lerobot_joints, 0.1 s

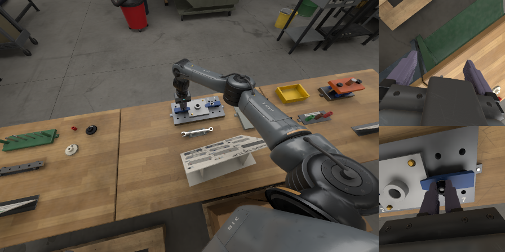R joints 73 31 -80 46 -81 -11 132, 608 -341 85, 0 0 -100, 48 88 0, 16. L joints -14 -3 32 132 16 -99 62, 314 473 120, 27 22 -94, 91 28 32, 94. Torso joints 464. Base. Head -41 63. Camera 207 -42 778, 34 -30 -89, -66 -75 0
{"right_j1.pos": 72.9, "right_j2.pos": 30.9, "right_j3.pos": -80.0, "right_j4.pos": 45.6, "right_j5.pos": -80.5, "right_j6.pos": -11.3, "right_j7.pos": 131.5, "right_grip.pos": 17, "left_j1.pos": -14.1, "left_j2.pos": -2.7, "left_j3.pos": 32.3, "left_j4.pos": 131.7, "left_j5.pos": 15.8, "left_j6.pos": -98.8, "left_j7.pos": 62.0, "left_grip.pos": 100, "t1.pos": 464.5, "forward.pos": 0.0, "left.pos": 0.0, "turn_left.pos": 0.0, "pan.pos": -41.4, "tilt.pos": 63.0}

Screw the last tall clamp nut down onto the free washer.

{"right_j1.pos": 71.3, "right_j2.pos": 30.8, "right_j3.pos": -75.4, "right_j4.pos": 45.0, "right_j5.pos": -81.7, "right_j6.pos": -14.6, "right_j7.pos": 152.4, "right_grip.pos": 13, "left_j1.pos": -14.0, "left_j2.pos": -2.7, "left_j3.pos": 32.4, "left_j4.pos": 131.8, "left_j5.pos": 15.8, "left_j6.pos": -98.8, "left_j7.pos": 62.0, "left_grip.pos": 100, "t1.pos": 464.5, "forward.pos": 0.0, "left.pos": 0.0, "turn_left.pos": 0.0, "pan.pos": -41.2, "tilt.pos": 63.0}
